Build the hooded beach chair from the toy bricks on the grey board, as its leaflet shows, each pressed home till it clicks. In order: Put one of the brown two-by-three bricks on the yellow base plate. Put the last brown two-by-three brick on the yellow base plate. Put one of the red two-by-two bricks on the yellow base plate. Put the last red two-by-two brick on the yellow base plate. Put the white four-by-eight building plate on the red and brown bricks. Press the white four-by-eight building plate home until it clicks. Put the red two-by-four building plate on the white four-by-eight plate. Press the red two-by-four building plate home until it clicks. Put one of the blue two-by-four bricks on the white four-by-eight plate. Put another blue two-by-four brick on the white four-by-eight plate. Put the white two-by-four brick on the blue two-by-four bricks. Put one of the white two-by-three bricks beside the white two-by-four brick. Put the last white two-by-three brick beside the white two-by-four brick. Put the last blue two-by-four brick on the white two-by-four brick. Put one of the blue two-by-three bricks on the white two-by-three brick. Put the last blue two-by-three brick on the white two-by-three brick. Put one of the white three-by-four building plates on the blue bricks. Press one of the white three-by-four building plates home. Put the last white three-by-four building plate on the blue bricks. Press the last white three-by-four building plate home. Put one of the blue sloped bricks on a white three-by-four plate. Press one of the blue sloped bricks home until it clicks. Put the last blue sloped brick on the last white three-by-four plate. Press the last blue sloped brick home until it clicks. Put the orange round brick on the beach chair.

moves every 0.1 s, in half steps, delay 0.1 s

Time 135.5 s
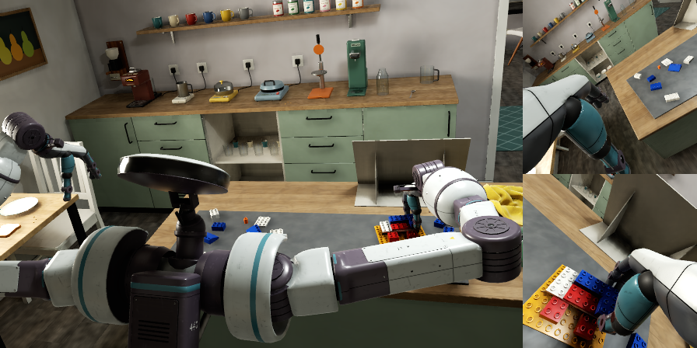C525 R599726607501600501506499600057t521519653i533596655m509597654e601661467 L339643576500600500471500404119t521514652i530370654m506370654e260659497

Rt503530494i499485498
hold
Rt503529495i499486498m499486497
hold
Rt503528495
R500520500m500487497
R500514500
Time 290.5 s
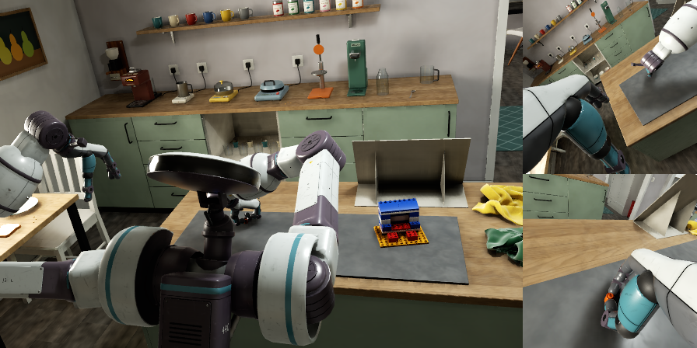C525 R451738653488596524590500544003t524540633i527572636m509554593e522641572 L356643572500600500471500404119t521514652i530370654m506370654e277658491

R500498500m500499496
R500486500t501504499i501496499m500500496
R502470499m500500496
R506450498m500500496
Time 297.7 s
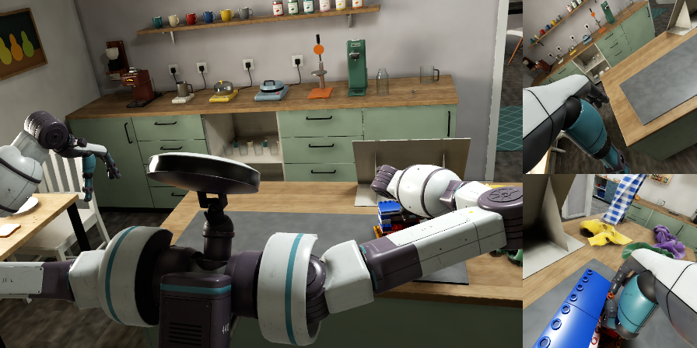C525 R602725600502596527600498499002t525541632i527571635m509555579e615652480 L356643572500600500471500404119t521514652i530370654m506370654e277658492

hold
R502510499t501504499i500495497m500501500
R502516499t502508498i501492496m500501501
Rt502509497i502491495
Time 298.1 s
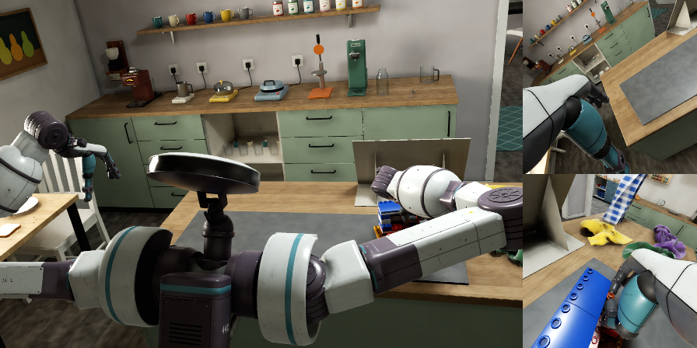C525 R602726599502596527600498499002t525541632i527571634m509556579e615652480 L356643571500600500471500404119t521514652i530370654m506370654e277658492

R500508500m500500499
Ri501492496m500500499
hold
Rt501511496i501490495
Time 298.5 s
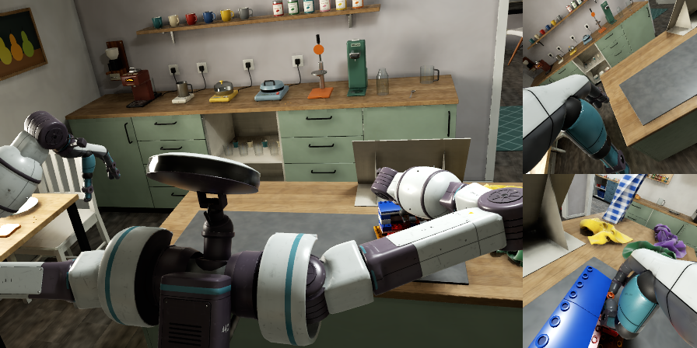C525 R602726599502596527600498499002t525541632i527571634m509556579e615652480 L356643571500600500471500404119t521514652i530370654m506370654e277658492

R501502502t502517493i503485492m500500501
R501498502t502514495i503488494
Rt501504498i501496498m500500499
Rt500499500i499500500m500500499
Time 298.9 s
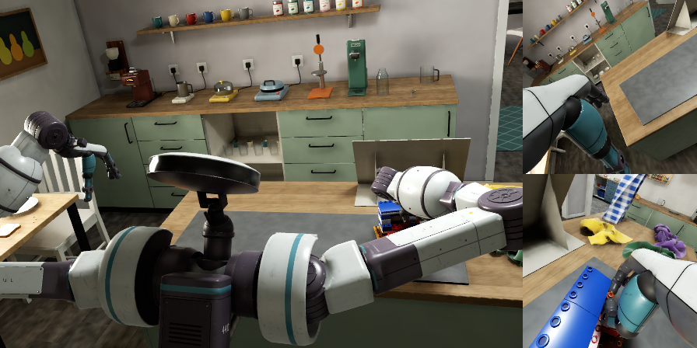C525 R602726599502596527600498499002t525542633i529571635m509556579e615652480 L356643572500600500471500404119t521514652i530370654m506370654e277658492

hold
R500500500t500499499i499501499
Rt500499499i500501499
Rt501496500i500503499
Rt501495501i500504500
Rt500496500i499504500m500500502
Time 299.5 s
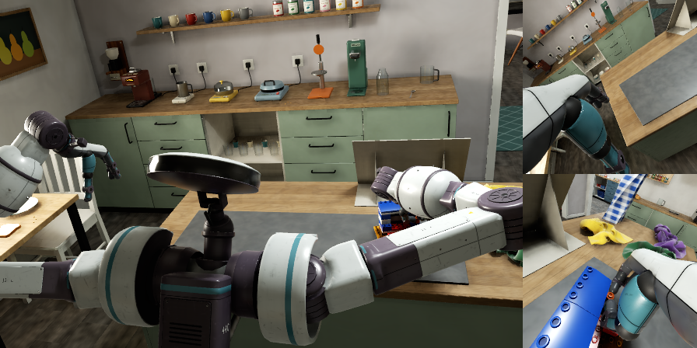C525 R602726600502596527600498499007t525537632i527574634m509556578e615652480 L356643572500600500471500404119t521514652i530370654m506370654e277658492

Rt499500500i499504501m500499507
Rm500498509
R501496497t499502501m500499509
R501492497m500500507
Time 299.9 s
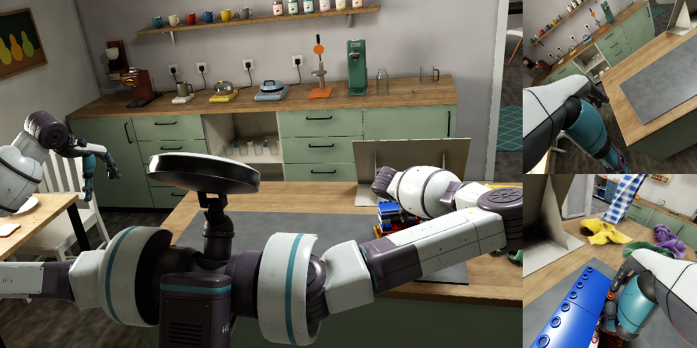C525 R602726599502596527600498499010t525536633i526579635m509554586e615652480 L356643572500600500471500404119t521514652i530370654m506370654e277658492

R499488492i500501500
R498482486m500500503
R498470475
R499458466t500498500i500502500
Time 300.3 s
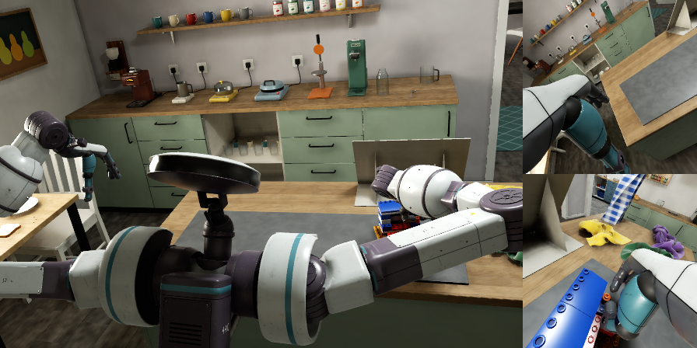C525 R602723597502596527600498499010t524537633i526580635m509554592e615652476 L356643572500600500471500404119t521514652i530370654m506370654e277658492

R501448470494500500500t500494500i499505500
R501440482487500501500t500491501i499508500e497472493
R513424488484500502500t500490501i499510500
R527410487481500501500t500492501i499508500
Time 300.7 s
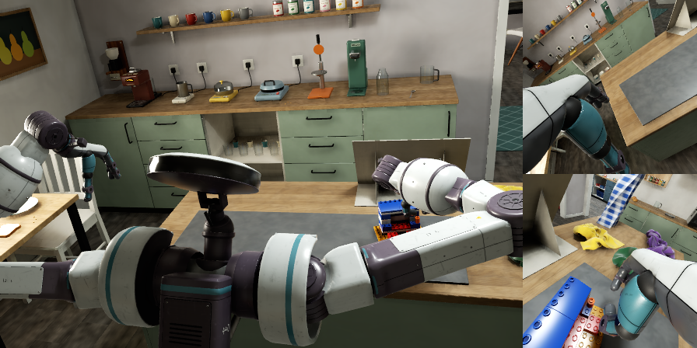C525 R602710591502598522600498499020t524530634i525586635m509554593e615648472 L356643571500600500472500404119t521514652i530370654m506370654e277659492

R547410489479500502500t500495499
R564418493479500502500t500498499
R563434496481502501500e493470509
R553450498485502500500
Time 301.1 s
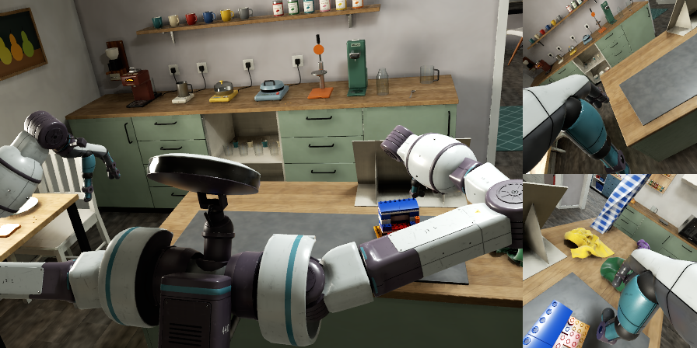C525 R613692588500600508600500500029t524524633i524593635m509554593e614642473 L356643571500600500471500404119t521514652i530370654m506370654e277659492

R539464499489500500500
R526476500493500499500
R513486499
R504496498
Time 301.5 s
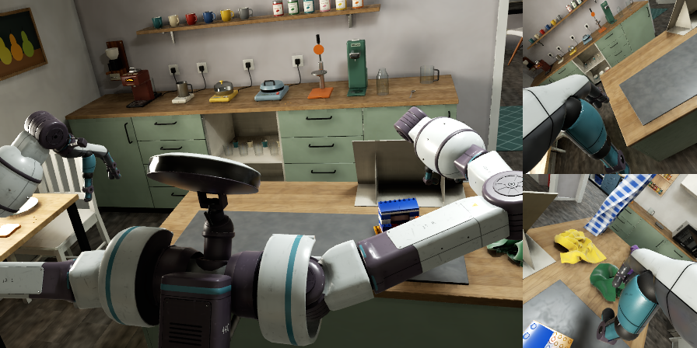C525 R621685588500600500600500499029t524524633i524593635m509554593e613640474 L356643572500600500471500404119t521514652i530370654m506370654e277659492

R502500499500500500500
hold
hold
hold
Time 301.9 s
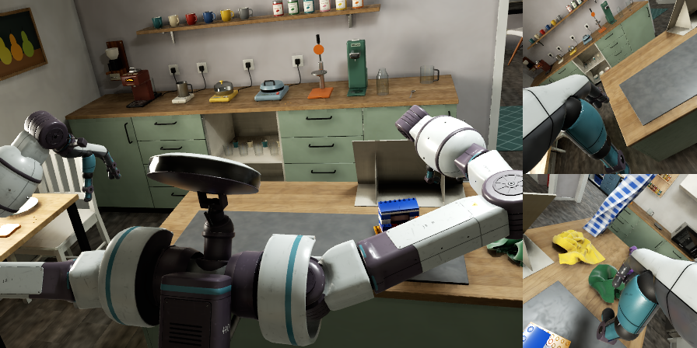C525 R621685588500600500600500499029t524524633i524593635m509554593e613640474 L356643572500600500471500404119t521514652i530370654m506370654e277659492

hold
hold
hold
hold
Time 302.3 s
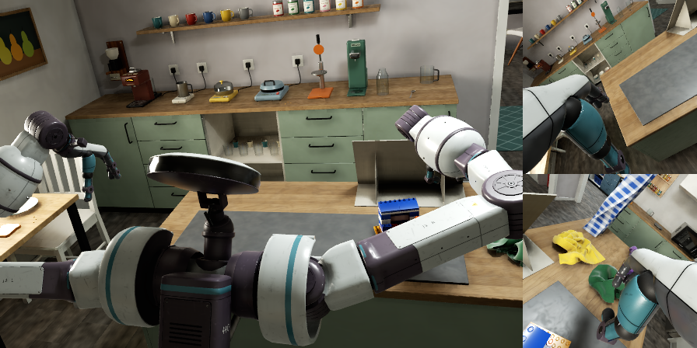C525 R621685588500600500600500499029t524524633i524593635m509554593e613640474 L356643572500600500471500404119t521514652i530370654m506370654e277659492

hold
hold
hold
hold
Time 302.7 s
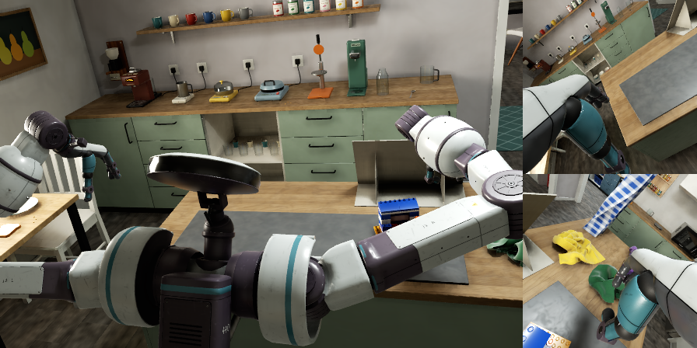C525 R621685588500600500600500499029t524524633i524593635m509554593e613640474 L356643572500600500471500404119t521514652i530370654m506370654e277659492

done
